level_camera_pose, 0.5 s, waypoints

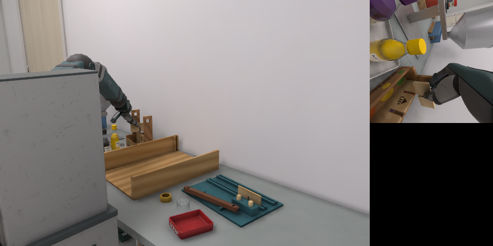R -256 430 1559, 54 77 33, -48 -4 88, 1, tips 15 38 124, 25 53 126, 7 54 125. Base. Camera 555, 0 26 97, 100 0 0
R436607640554577533452496588001t500500500i500500500m500500500 B500500500

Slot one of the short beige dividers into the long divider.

R436611640553578533454493589001t502515495i498492497m499492496
